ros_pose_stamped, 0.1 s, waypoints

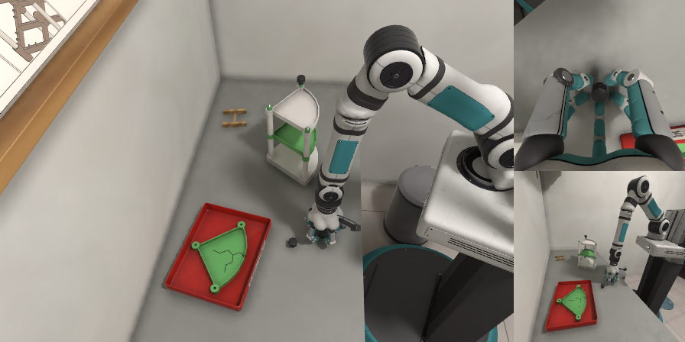R 403 151 24, 0 0 -100, 87 49 0, 40, tips 0 -28 146, 27 -8 146, 17 22 147, -16 23 146, -27 -9 146. Base. Camera 233 787 1110, 34 -54 -77, -88 -48 -5
pose: {position: {x: 0.4030, y: 0.1514, z: 0.0237}, orientation: {x: 0.503, y: 0.864, z: -0.001, w: 0.001}}
gripper: {position: 0.0399}
thumb: {thumb_x: 0.0000, thumb_y: -0.0280, thumb_z: 0.1464}
index: {index_x: 0.0266, index_y: -0.0083, index_z: 0.1463}
middle: {middle_x: 0.0168, middle_y: 0.0224, middle_z: 0.1466}
ring: {ring_x: -0.0161, ring_y: 0.0227, ring_z: 0.1463}
little: {little_x: -0.0271, little_y: -0.0088, little_z: 0.1462}
base: {forward: 0.0000, left: 0.0000, turn_left: 0.000}

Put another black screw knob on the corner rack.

pose: {position: {x: 0.4033, y: 0.1515, z: 0.0247}, orientation: {x: 0.503, y: 0.864, z: -0.002, w: 0.001}}
gripper: {position: 0.0233}
thumb: {thumb_x: 0.0000, thumb_y: -0.0203, thumb_z: 0.1464}
index: {index_x: 0.0189, index_y: -0.0058, index_z: 0.1463}
middle: {middle_x: 0.0122, middle_y: 0.0172, middle_z: 0.1466}
ring: {ring_x: -0.0121, ring_y: 0.0161, ring_z: 0.1463}
little: {little_x: -0.0195, little_y: -0.0063, little_z: 0.1462}
base: {forward: -0.0002, left: -0.0003, turn_left: 0.000}
